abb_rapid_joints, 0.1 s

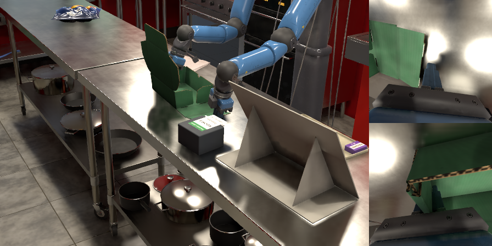R joints -10 14 89 -6 -79 15, 601 -145 995, 40 -3 -91, 8 100 0, 13. L joints 13 38 51 15 -94 -18, 626 280 987, -3 -28 -96, 9 96 -28, 0. Torso joints 845. Base. Camera 1585 1642 1801, -46 -77 -44, -86 52 0
T_ROB_R: MoveAbsJ [-10.2,13.5,89.1,-6.1,-79.5,14.7], vmax, fine, tool0;
T_ROB_R: g_MoveTo 12.8;
T_ROB_L: MoveAbsJ [12.8,37.7,51.3,15.4,-94.2,-17.6], vmax, fine, tool0;
T_ROB_L: g_MoveTo 0.0;
Set_torso [845.0];
Set_base [0.0,0.0,0.0];

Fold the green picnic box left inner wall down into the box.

T_ROB_R: MoveAbsJ [-10.5,13.1,88.3,-6.6,-77.6,15.4], vmax, fine, tool0;
T_ROB_R: g_MoveTo 6.8;
T_ROB_L: MoveAbsJ [12.8,38.2,50.2,15.4,-93.9,-17.8], vmax, fine, tool0;
